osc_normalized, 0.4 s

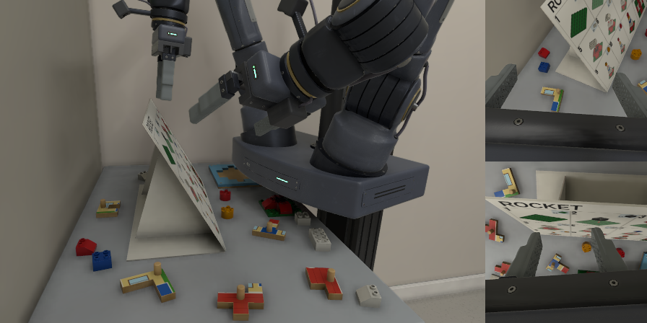R 413 -48 307, 11 3 -99, -23 -97 -6, 56. L 409 203 291, 21 -82 -53, -97 -10 -24, 110. Base. Camera 663 601 367, -55 -79 -28, -83 56 4

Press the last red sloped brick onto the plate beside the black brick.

[0.440, 0.356, 0.001, 0.090, 0.093, 0.150, -0.01, 0.000, 0.000, 0.000, 0.000, 0.000, 0.000, -1.00, 0.000, 0.000, 0.000]
